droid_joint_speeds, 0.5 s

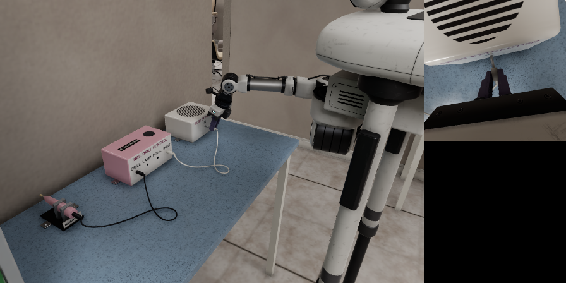R joints 69 89 -91 102 80 -72 -156, 795 -146 53, 33 6 -94, 18 -98 0, 13. Torso joints 644. Base. Camera -17 760 648, 59 -65 -48, -74 -67 0

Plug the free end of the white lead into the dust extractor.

[-0.14, -0.01, 0.02, -0.18, 0.01, -0.02, -0.04, 1.00, -0.004, -0.001, 0.000, -0.001]
